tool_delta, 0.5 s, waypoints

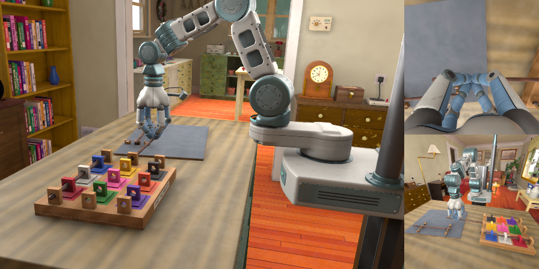R -145 329 1065, 1 100 0, -82 0 -57, 5, tips 0 -12 156, 12 0 157, 0 12 157, -12 0 156. Base. Camera 396, 1 29 96, 100 -4 0

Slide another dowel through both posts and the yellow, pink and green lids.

R569569501500500500495t500506497i489500494m500489494r509500495 B500500500
